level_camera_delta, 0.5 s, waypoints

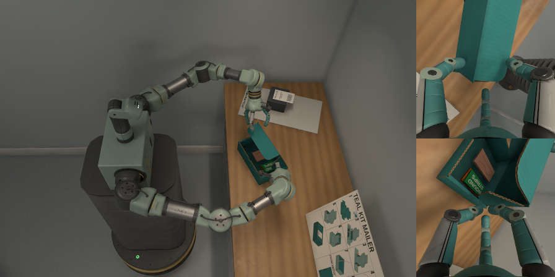R 329 1350 751, 13 67 73, 72 -57 39, 12, tips 0 -14 146, 12 7 147, -12 7 146. L 232 1293 975, 9 89 -44, -39 -37 -84, 82, tips 0 49 146, 43 -25 147, -42 -25 147. Base. Camera 2356, 0 82 57, 100 0 0

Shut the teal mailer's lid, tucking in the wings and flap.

R506500513500496500499t500500500i500500500m500500500 L509527502500499500499t500500500i500500500m500500500 B500500500
